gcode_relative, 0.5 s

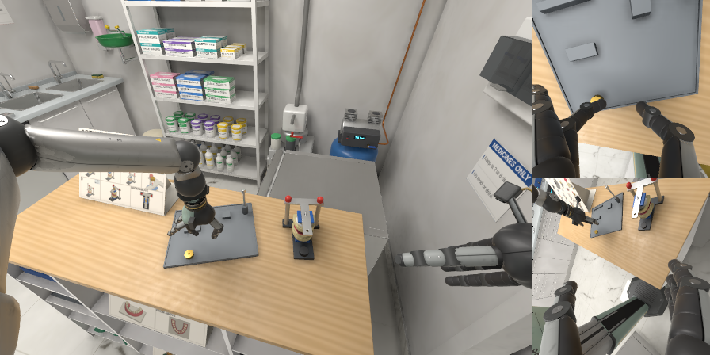R 393 -186 365, 20 64 -74, 42 -74 -52, 126, tips 0 -75 145, 23 74 147, 0 74 147, -23 74 147. L 538 323 98, 7 5 -100, 10 -99 -4, 42, tips 0 30 145, 23 -101 131, 0 -29 146, -23 -102 129. Base. Camera 138 20 696, 76 19 -62, 24 -97 0

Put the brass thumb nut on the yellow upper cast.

T1 G91 G1 X-0.3 Y0.7 Z0.2
T2 G91 G1 X-34.7 Y47.4 Z-32.7 A-0.5 B3.9 C9.6 S42.0
